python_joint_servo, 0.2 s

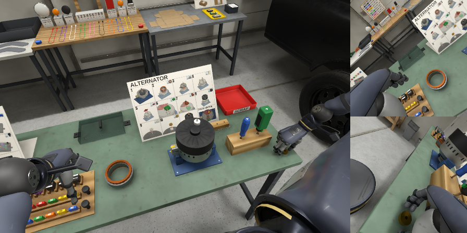R joints 91 89 -148 107 140 -25 -108, 267 -376 15, 0 0 -100, 31 95 0, 42, tips 15 18 124, 24 75 125, 6 76 126, -10 41 64, -22 39 57. L joints 102 92 -95 116 90 -60 5, 460 400 323, 0 0 -100, -94 34 0, 96, tips 15 12 123, 21 -106 124, 4 -106 125, -13 -107 122, -28 -104 102. Torso joints 840. Base. Camera 91 310 804, 59 -37 -71, -56 -82 -4
right.servo_j([1.584, 1.557, -2.580, 1.870, 2.442, -0.429, -1.888])
right.gripper.move(0.042)
right.move_thumb(0.015, 0.018, 0.124)
right.move_index(0.024, 0.075, 0.125)
right.move_middle(0.006, 0.076, 0.126)
right.move_ring(-0.010, 0.041, 0.064)
right.move_little(-0.022, 0.039, 0.057)
left.servo_j([1.784, 1.609, -1.654, 2.022, 1.571, -1.047, 0.084])
left.gripper.move(0.096)
left.move_thumb(0.015, 0.012, 0.123)
left.move_index(0.021, -0.106, 0.124)
left.move_middle(0.004, -0.106, 0.125)
left.move_ring(-0.013, -0.107, 0.122)
left.move_little(-0.028, -0.104, 0.102)
torso.move(0.840)
base.move(0.000, 0.000, 0.000)

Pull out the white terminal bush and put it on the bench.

right.servo_j([1.611, 1.635, -2.527, 1.916, 2.265, -0.495, -1.731])
right.gripper.move(0.043)
right.move_index(0.023, 0.075, 0.125)
right.move_ring(-0.010, 0.041, 0.066)
right.move_little(-0.021, 0.039, 0.059)
left.servo_j([1.786, 1.612, -1.655, 2.025, 1.571, -1.047, 0.083])
